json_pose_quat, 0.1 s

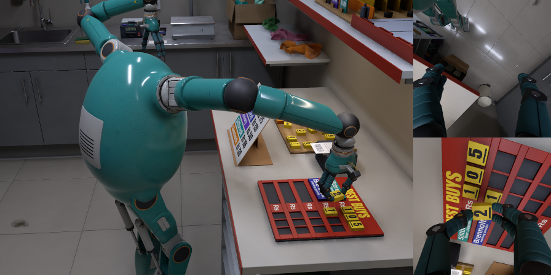R 262 -697 76, 9 4 -99, -96 28 -8, 32, tips 0 -24 145, 12 24 146, -12 24 147. L 268 365 272, -1 0 -100, -3 100 0, 126, tips 0 75 145, 12 -74 147, -12 -74 147. Base. Camera -695 -1334 822, 53 71 -46, 80 -60 -1
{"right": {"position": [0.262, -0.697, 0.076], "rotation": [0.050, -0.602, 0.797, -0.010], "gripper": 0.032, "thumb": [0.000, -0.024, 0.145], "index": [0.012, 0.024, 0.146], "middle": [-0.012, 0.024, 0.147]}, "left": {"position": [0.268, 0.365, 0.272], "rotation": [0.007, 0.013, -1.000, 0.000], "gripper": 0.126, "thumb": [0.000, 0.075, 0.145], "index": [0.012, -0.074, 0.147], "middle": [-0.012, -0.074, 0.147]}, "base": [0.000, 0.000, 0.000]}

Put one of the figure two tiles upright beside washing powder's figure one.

{"right": {"position": [0.229, -0.724, 0.062], "rotation": [0.053, -0.515, 0.856, -0.014], "gripper": 0.017, "thumb": [0.000, -0.016, 0.143], "index": [0.012, 0.017, 0.145], "middle": [-0.012, 0.018, 0.145]}, "left": {"rotation": [0.006, 0.014, -1.000, -0.001]}}
